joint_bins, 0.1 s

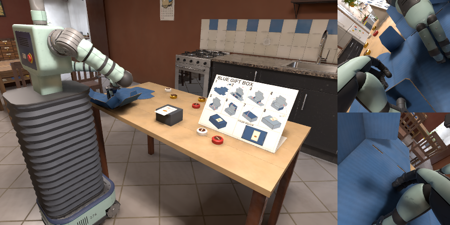R joints 47 26 -70 88 73 -50 -4, 383 41 15, 1 3 -100, 16 99 3, 70, tips 13 -2 105, 18 80 105, 3 81 105. L joints 35 36 -42 83 94 -60 -29, 480 116 46, 4 -11 -99, -33 94 -12, 29, tips 13 -11 90, 13 -68 91, 5 -37 62. Torso joints 328. Base. Camera -392 -1217 545, 68 61 -41, 67 -74 1

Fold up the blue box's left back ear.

128 128 128 128 128 128 128 215 128 128 128 128 128 128 128 128 128 128 121 126 120 125 132 123 90 128 128 128 128 128 128 128 128 128 128 128 128 128
